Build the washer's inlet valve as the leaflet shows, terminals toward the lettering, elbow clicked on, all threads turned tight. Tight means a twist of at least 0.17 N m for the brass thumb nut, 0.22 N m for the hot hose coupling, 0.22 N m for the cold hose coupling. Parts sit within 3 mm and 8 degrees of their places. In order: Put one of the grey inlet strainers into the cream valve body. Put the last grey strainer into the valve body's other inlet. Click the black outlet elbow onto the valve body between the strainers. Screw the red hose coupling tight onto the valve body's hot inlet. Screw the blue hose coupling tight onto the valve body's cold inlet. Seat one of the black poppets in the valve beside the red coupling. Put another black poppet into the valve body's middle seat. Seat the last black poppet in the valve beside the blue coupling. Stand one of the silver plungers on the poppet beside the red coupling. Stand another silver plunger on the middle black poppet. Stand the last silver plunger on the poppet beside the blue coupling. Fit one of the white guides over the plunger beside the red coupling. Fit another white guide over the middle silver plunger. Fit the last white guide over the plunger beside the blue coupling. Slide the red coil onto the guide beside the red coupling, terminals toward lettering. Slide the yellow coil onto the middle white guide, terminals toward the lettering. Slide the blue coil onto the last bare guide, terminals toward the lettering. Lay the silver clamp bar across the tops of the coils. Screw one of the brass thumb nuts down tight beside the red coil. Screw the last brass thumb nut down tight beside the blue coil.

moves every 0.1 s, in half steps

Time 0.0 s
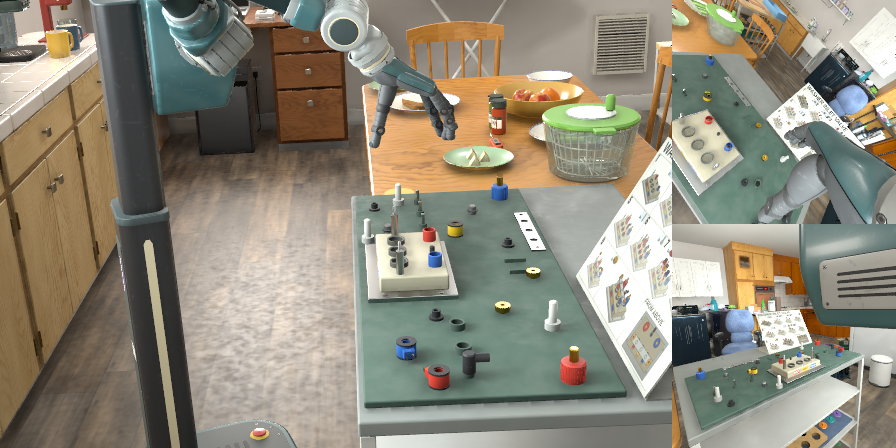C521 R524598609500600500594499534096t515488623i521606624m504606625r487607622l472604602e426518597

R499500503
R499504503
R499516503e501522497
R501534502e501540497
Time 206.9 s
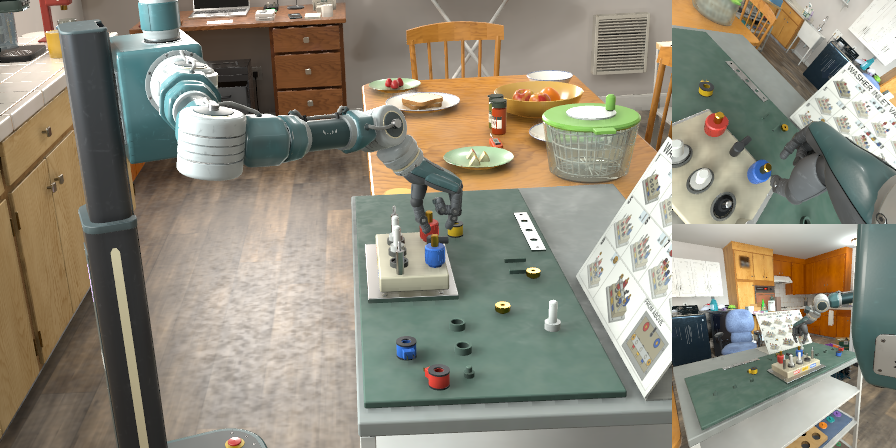C521 R540646631502600503597497524015t515526624i515567625m506544572r490540565l479539559e449586574

R572500423498512501500m500500502
R573500425498512501500m500500502
R572498423497512499500m500500502
R572496423497512499500
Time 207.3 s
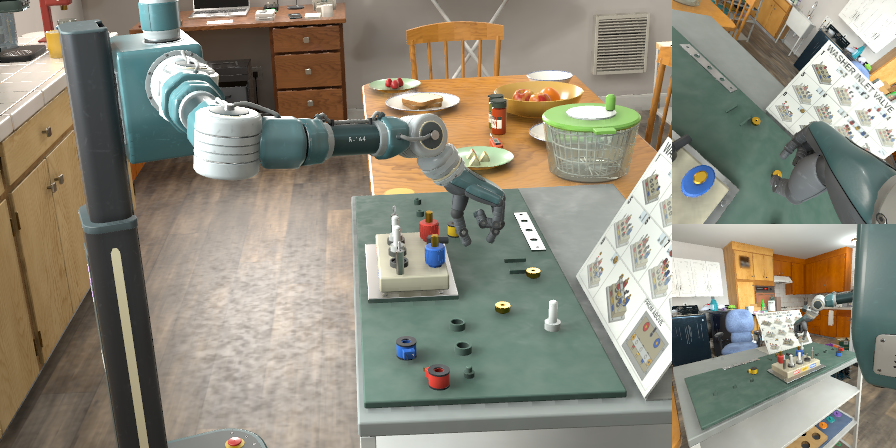C521 R555646615501600502599499516014t515526624i515567625m506543574r490540566l479539559e455587575

R572496423497512499500
R572498423497512499500e545500518
R570506424500512500500e550500520
R567516427500510500500
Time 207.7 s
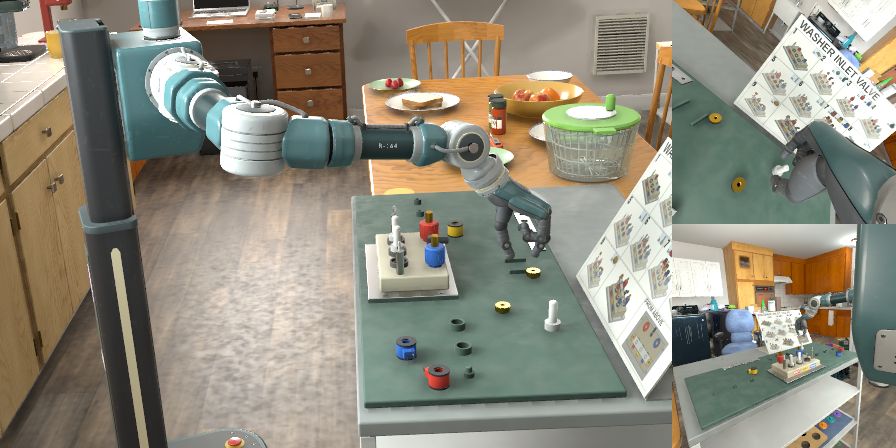C521 R571647599501600502600499508014t515526624i515567625m506544574r490540566l479539559e464587579

R558534436497510499500
R544544452497508499500
R524540472
R509528488e521500511
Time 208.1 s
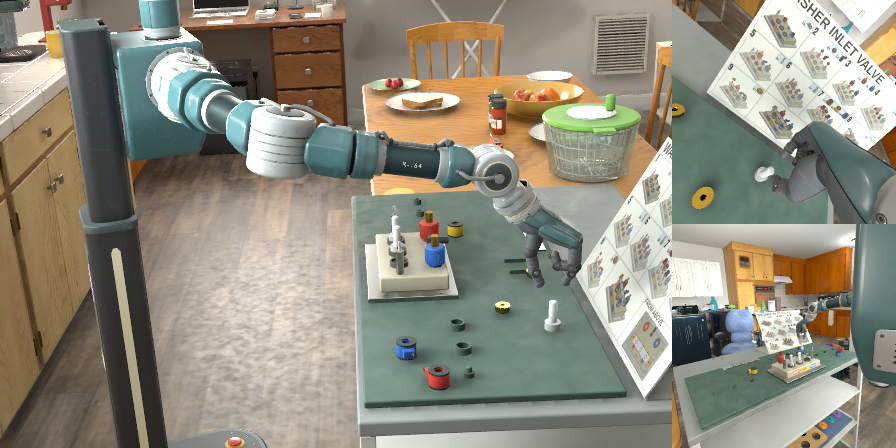C521 R580655589500600501600500503014t515526624i515567625m506544574r490540566l479539559e473590584

R499512498e510492505
hold
hold
hold
hold
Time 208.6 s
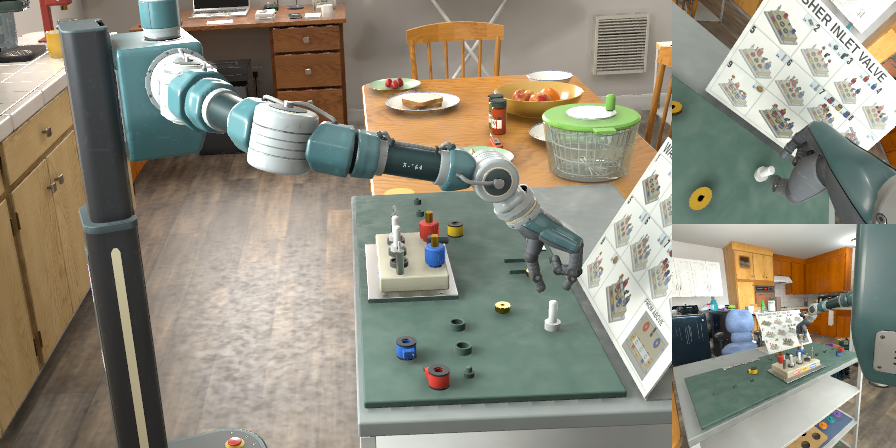C521 R580656589501600501600499503014t515526624i515567625m506544574r490540566l479539559e474589584

hold
R497498503
hold
hold
R497498503
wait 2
R494508502
R494518502
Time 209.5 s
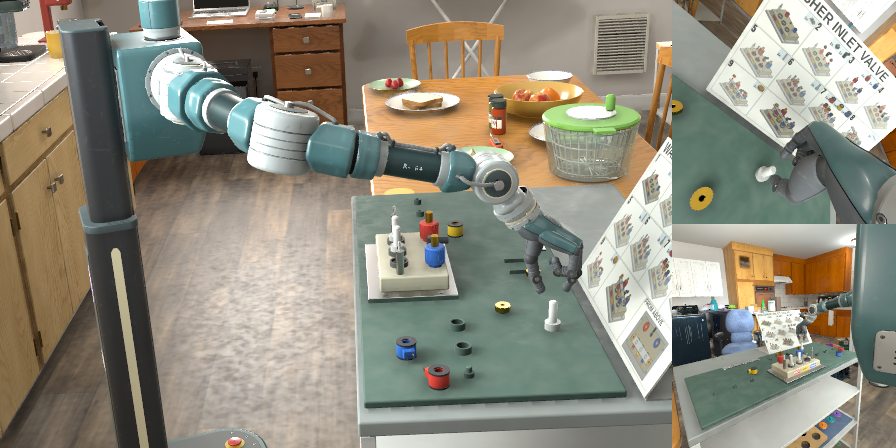C521 R579658589501600501600499503014t515526624i515567625m506544574r490540566l479539559e474589584

R496524501
R498524501
R496524501500502500500
R497520503
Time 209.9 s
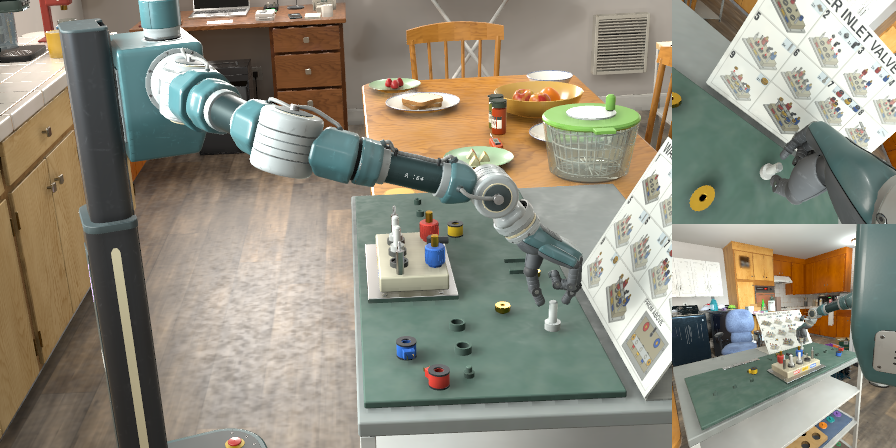C521 R580663589501600501600499503014t515526624i515567625m506544574r490540566l479539559e476591585

R497516503
R497508503
R496502501
hold
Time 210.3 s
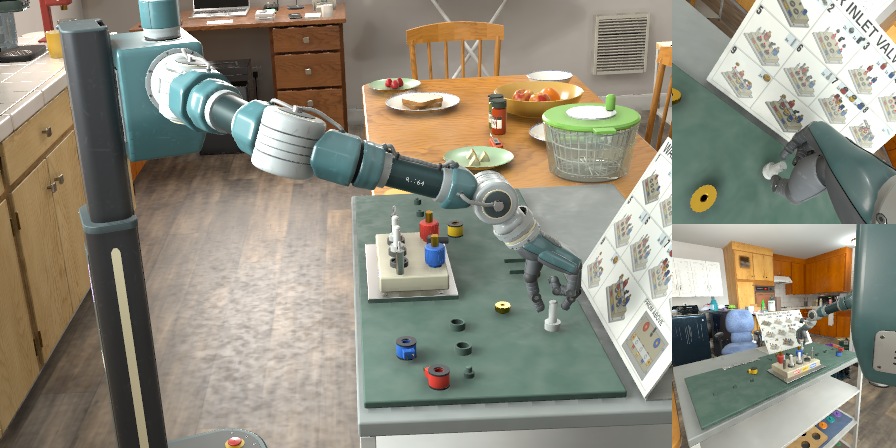C521 R580665589501600501600499503014t515526624i515567625m506544574r490540566l479539559e476591586

R496498501
hold
Rt500502500i500498500
Rt500504500i500496500
Rt500504500
Rt500504500i500496500
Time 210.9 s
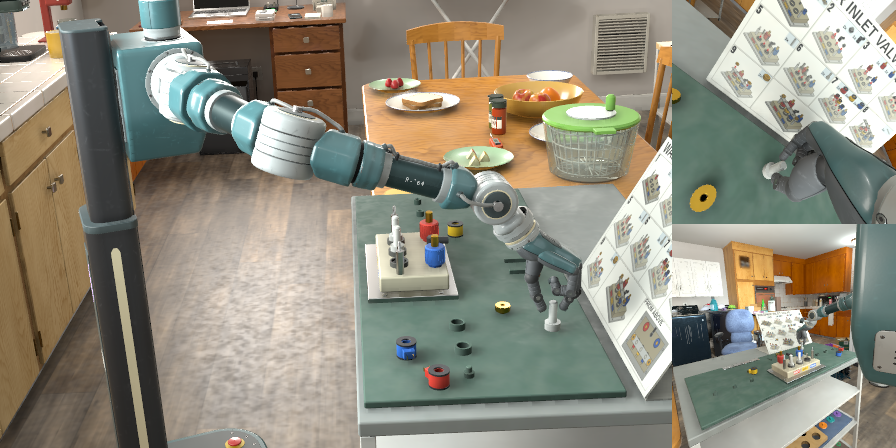C521 R580665589501600501600499502009t515530624i516564625m506544574r490540566l479539559e476591586

Rt500504500i500496500
Ri500496500
Rt499504500i500496500
Rt500504500i501496500
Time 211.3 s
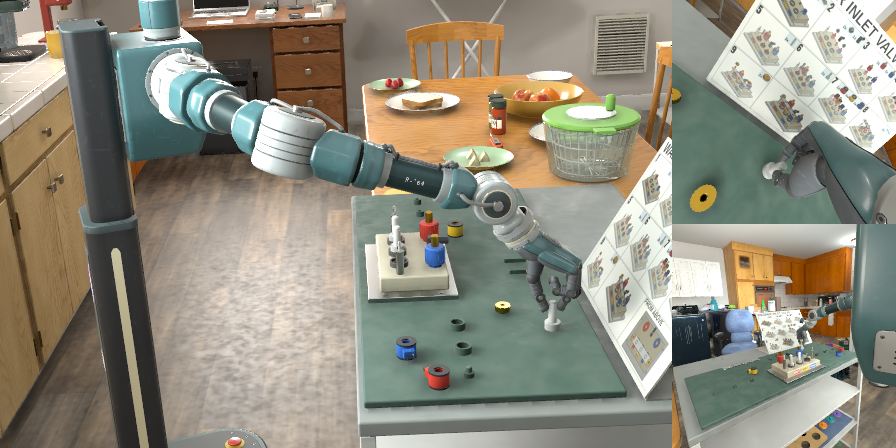C521 R580665589501600501600499502003t515534624i516560625m506544574r490540566l479539559e476591586

Rt500504500i501495500
Rt500503499i500496499
Rt501509497i501490496m500500497r500500498l500500498
Rt502515494i503485493r500500497
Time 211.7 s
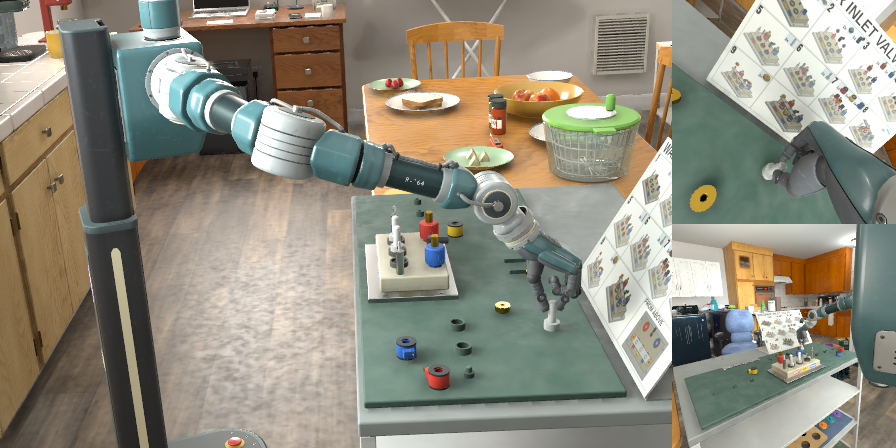C521 R580665589501600501600499502001t515535624i516558625m506544573r490540565l479539559e476591586

R497496503t502517494i503485494m500500497l501500497
R497486503t502517494i503485494m500500497r500500497
R497472503m500500497r500500497l501501497
R494450502m500500497
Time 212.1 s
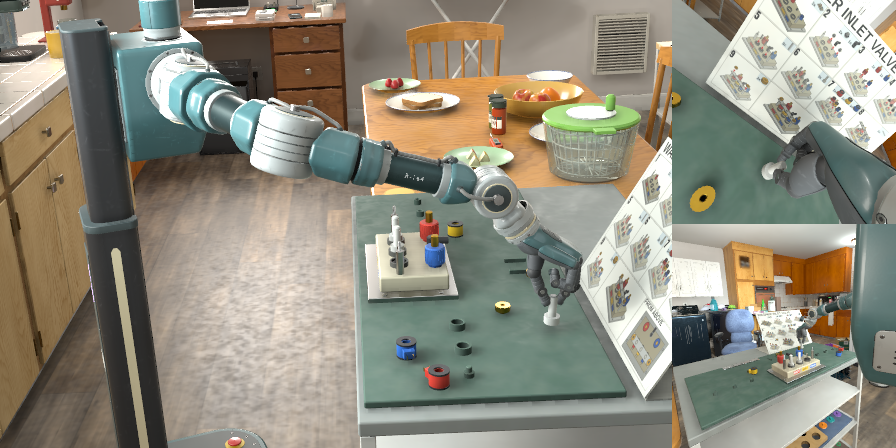C521 R580662589501600501600499502000t515536624i518558625m506544569r490540561l479540555e476591585

R490432508500498500500m500500497r500501497l500500498
R477418519500496500500m500500497l500500498
R463418533500494500500
R444428546499492498500t503516494m500500497r500501498l500501498
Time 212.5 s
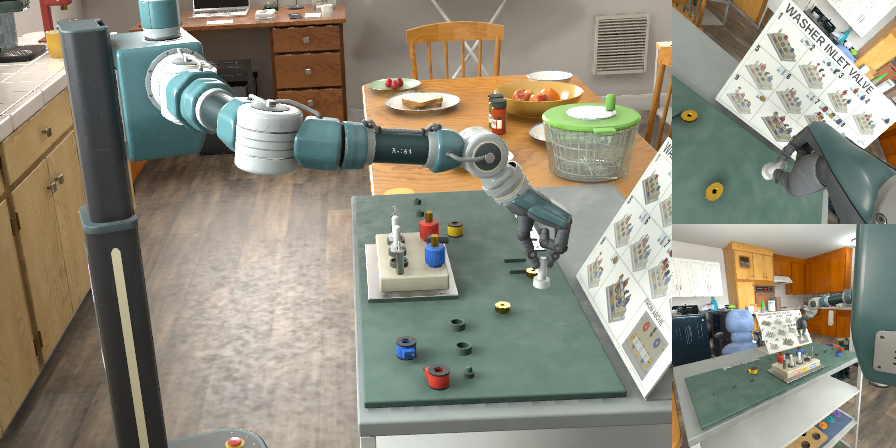C521 R574646594501600501600499506000t515536624i518558625m506544566r490541558l479540553e469588581

R431446557500490500500
R421466563500490500500
R418482568500488500500i501484494m500501498r500501498l500501499
R416496569502488499500
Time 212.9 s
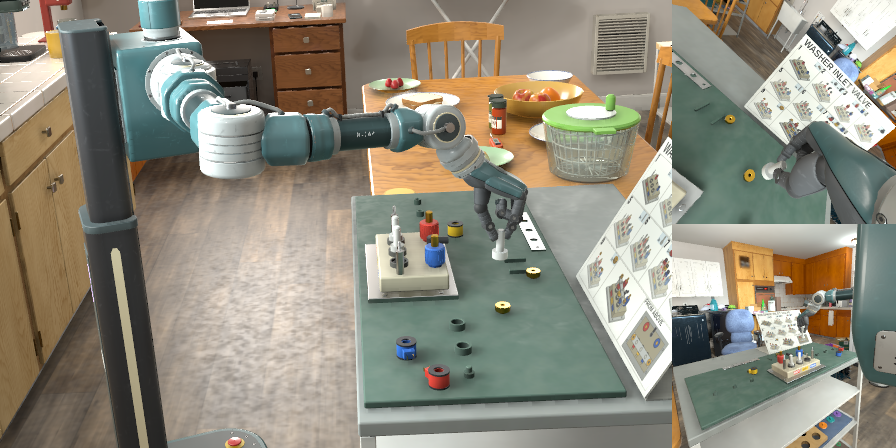C521 R558640607503600500599498514000t515536624i517558625m507545563r490542556l478541551e457587576

R417500570503486501500
R417500570503486501500t504515495
R415500571500488500500
R414500569500488500500
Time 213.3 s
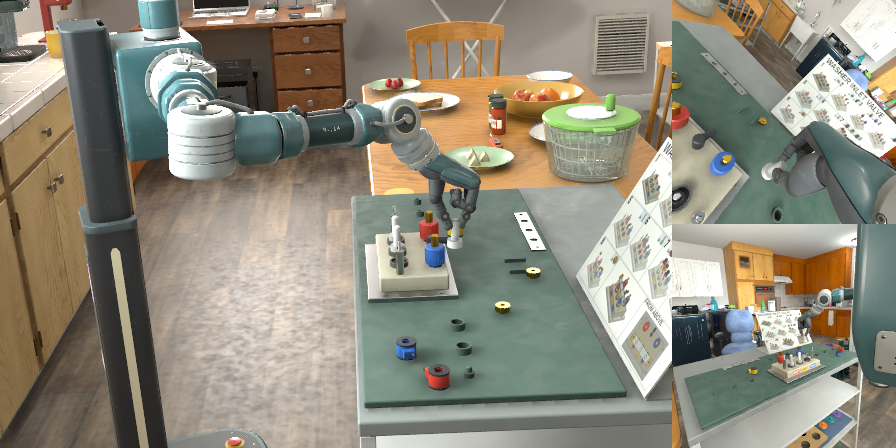C521 R541640621503600501597497522001t517536624i516558625m507545562r490542556l478541551e446586573

R416500569502488499500
R418500568502488499500
R420502567500488500500
R433506556501490502500t500516495
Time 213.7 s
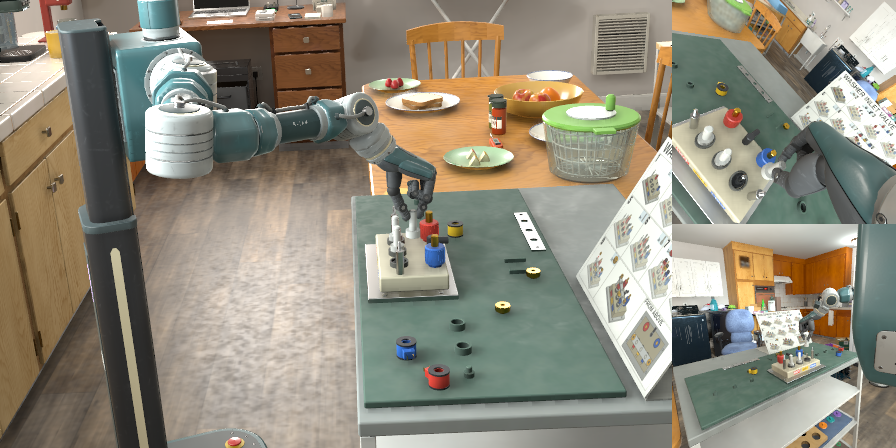C521 R525640635504600501595496530001t517536624i516558625m507545562r490542556l478541551e439584572

R451512541503492501500
R472518523
R487518511500498500500
R496512506500498500500
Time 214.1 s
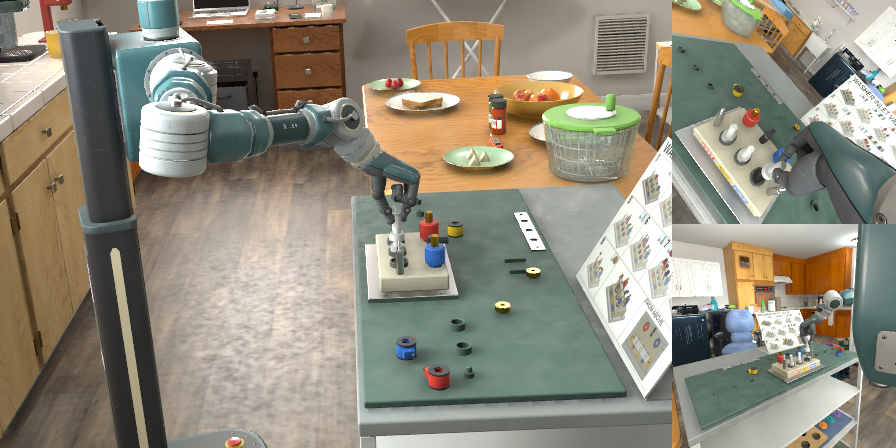C521 R520644639504600502594496533000t516536624i516558625m507545562r490542556l478541551e437584572

hold
hold
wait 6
R501500502
hold
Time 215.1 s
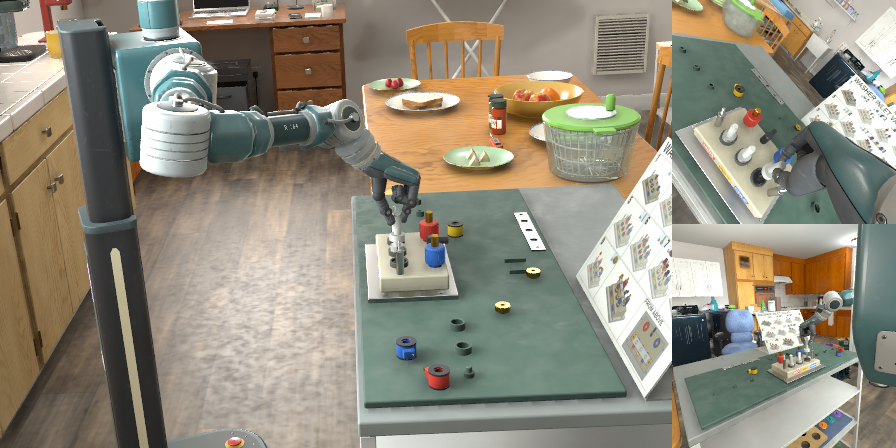C521 R520644639504600502594496533000t516536624i516558625m507545562r490542556l478541551e437584572

hold
hold
R497502499
R499504496499500498500
R499508496
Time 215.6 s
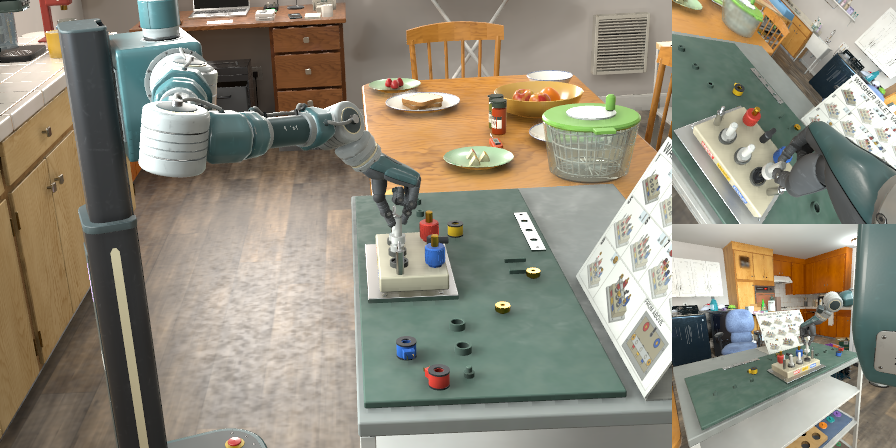C521 R520645638504600502594495533000t516536624i516558625m507545562r490542556l478541551e437584572

R498508501
R499510503
R499512503
R498516501
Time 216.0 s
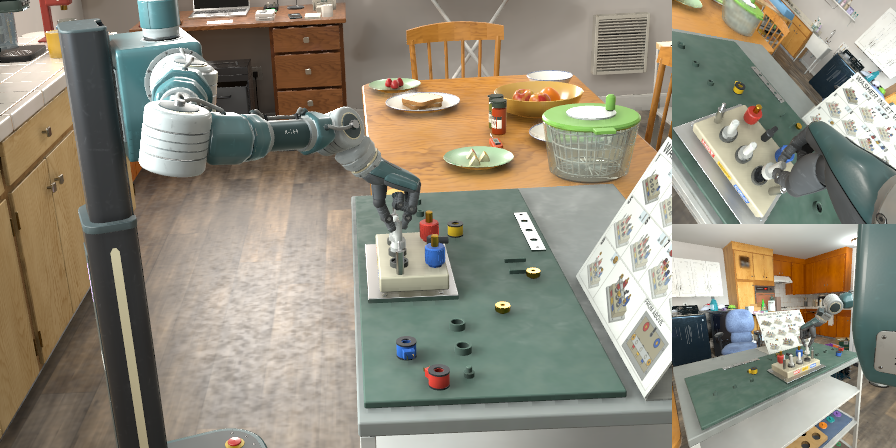C521 R520647638504600502594495533000t516536624i516558625m507545562r490542556l478541551e437584572

R498518501
R499520503
R499522503
R496522501
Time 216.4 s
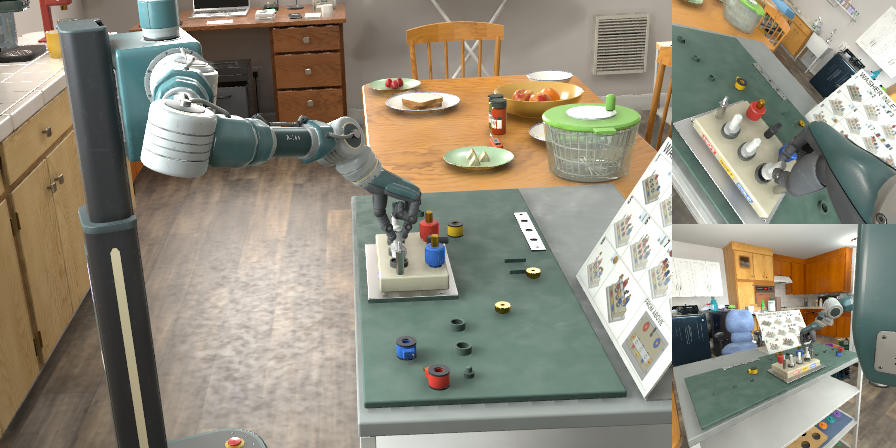C521 R520652638504600502594495533000t516536624i516558625m507545562r490542556l478541551e438584572

R496518501
R499514503
R499510503
hold
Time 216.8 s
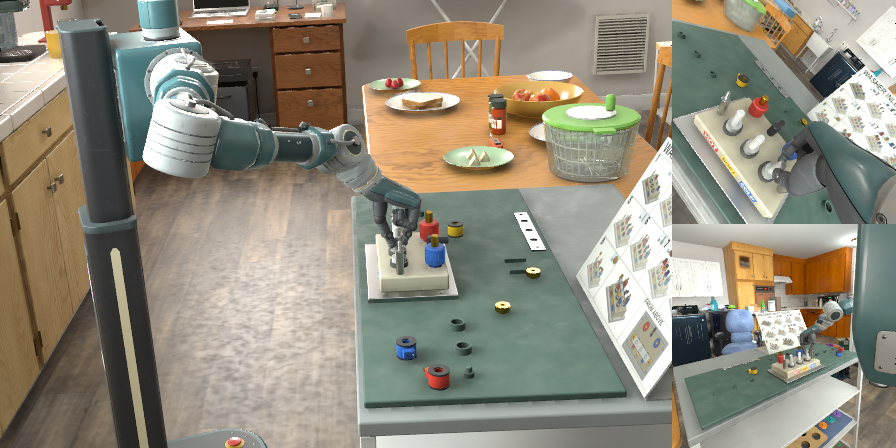C521 R520655638504600502594495534000t516536624i516558625m507545562r490542556l478541551e439584572

hold
Rt500515494
hold
Rt500512496i502487495
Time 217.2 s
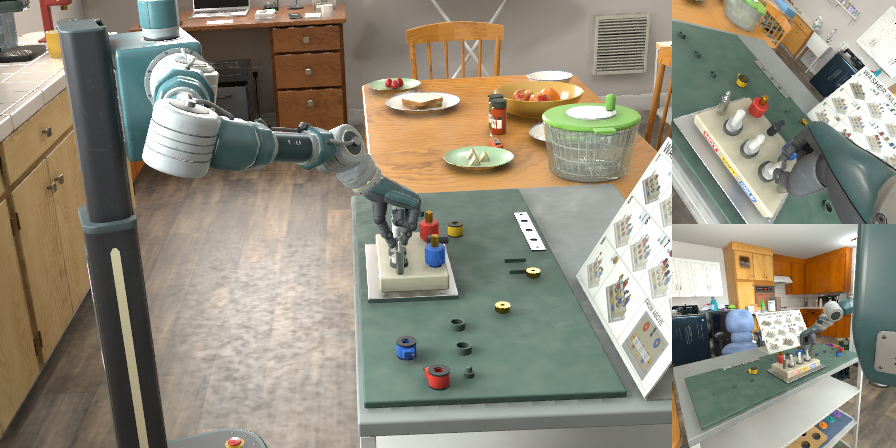C521 R520655638504600502594495533000t515536624i516558625m507545562r490542556l478541551e439584572

Rt501504499i501496499
Rt501500500i500501500
Rt501499500i500501500
Rt500498500i499502500
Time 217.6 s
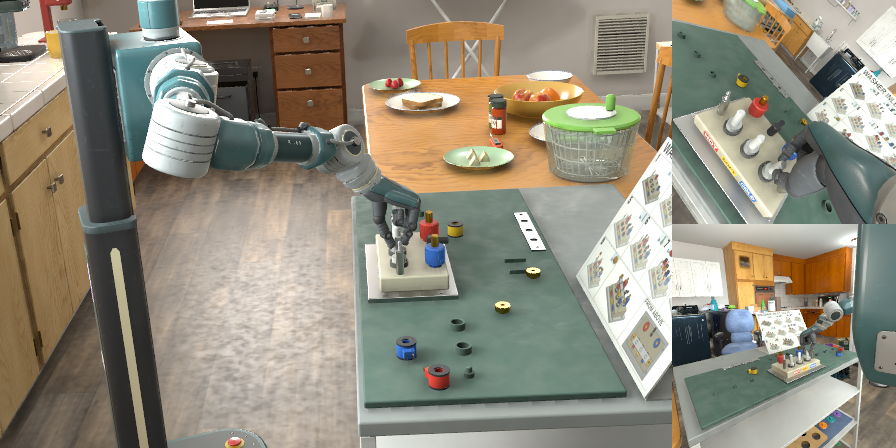C521 R520654638504600502594495533003t516534624i516560626m507545562r490542556l478541551e439584572

Rt500498500i500502500
R499498503t500494500i499506500m500500502r500499502l500499501
R499488503t500489500i500511500r500497503l500499504
R498474501t499486500i499513500m500499507r500499506l500499503
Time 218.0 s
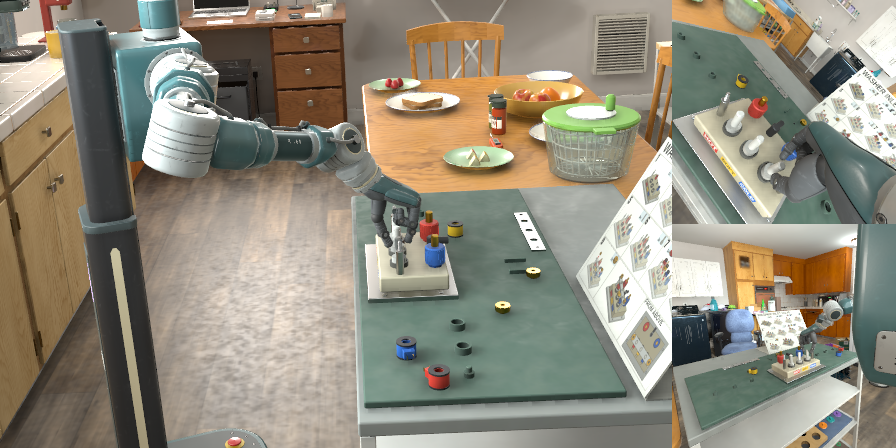C521 R520653638504600502594495533015t516526624i515568626m507545564r490540558l478540553e439584572

R498460494m500499504r500499504l501499506
R500456483500502500500m500499508l501499504
R504470454500506500500r500501504l501499504e458494496
R507488425500510500500m500500505l500500502e453496500
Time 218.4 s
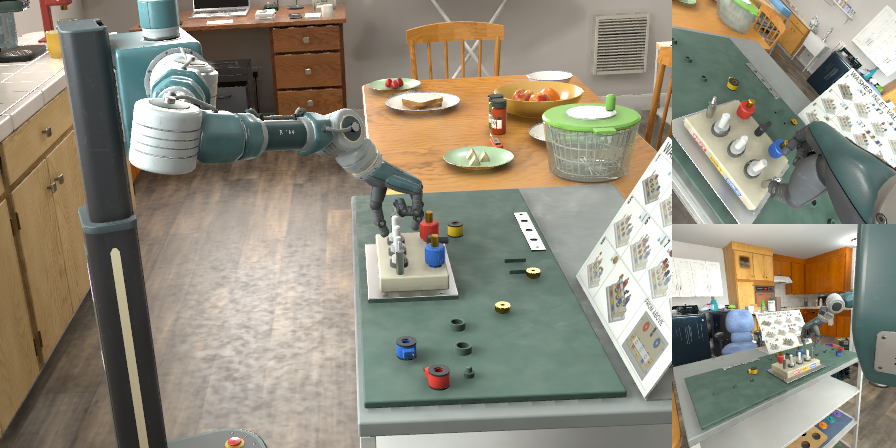C521 R521646631504600502595495531026t515518624i515575626m507543573r490541563l479539559e434582571

R508496404501514502500r500500503e449490499
R509498395499514503500l500500501e456488501
R509500390498514501500r500499501e463490503
R511500390498514501500e469494503
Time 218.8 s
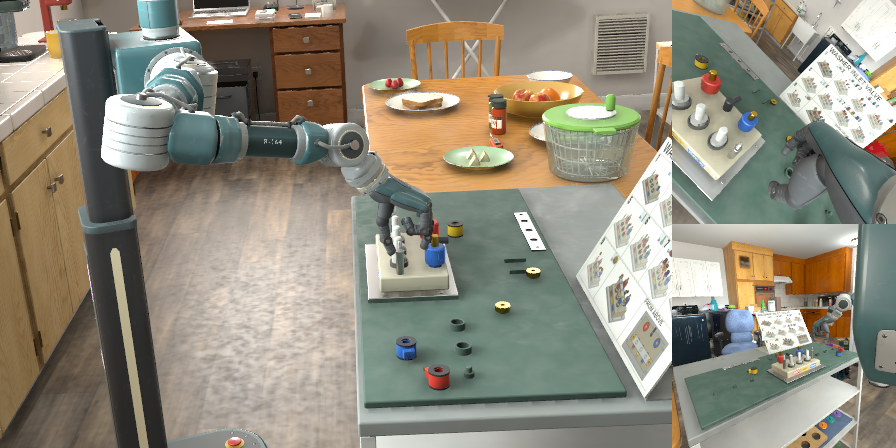C521 R523646609503600501598496521027t515518624i515575626m507544574r490540566l478539560e424581572

R510498388500514500500e475496503
R511498390501514502500e485500501
R509500390499514503500e494502500
R509500390498514501500e500504500
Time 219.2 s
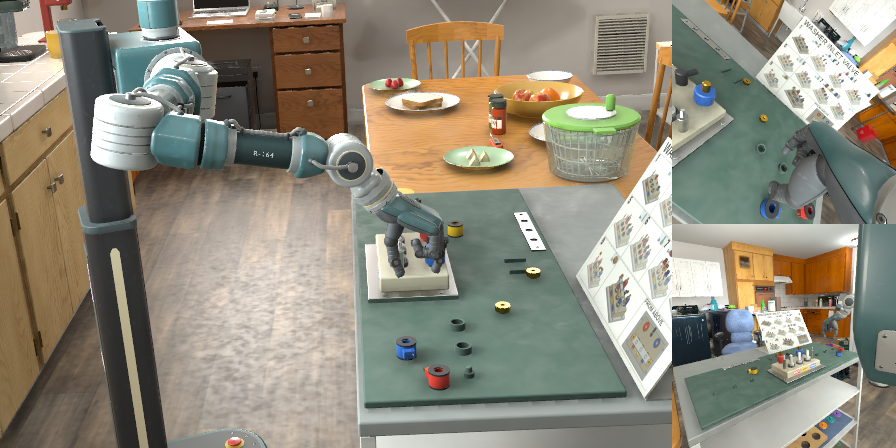C521 R525646585502600501599498511027t515518624i515575626m507544574r490540566l478539560e420580572

R509506390498514501500e508508499
R510512392498514501500e518512498
R512530398499514503500e528522496
R510546405498512501500e535524496
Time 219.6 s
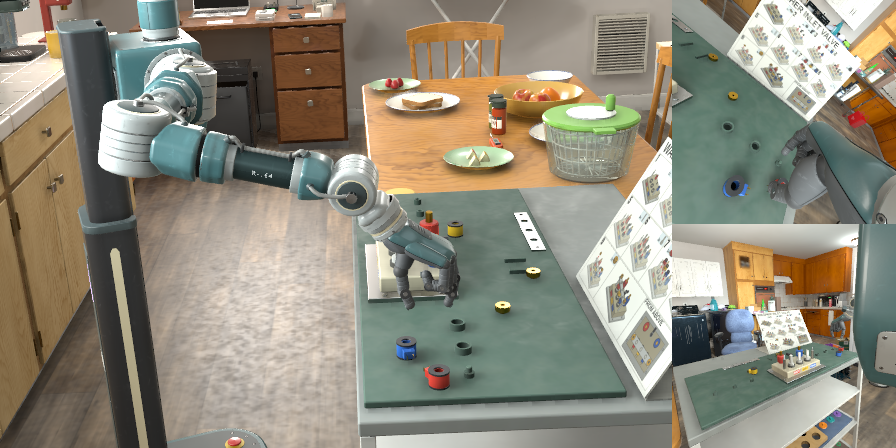C521 R528650562501600501600499501027t515518624i515575626m507544574r490540566l478539560e423583571

R509558418498510501500
R505560432498510501500
R503548461
R500530483
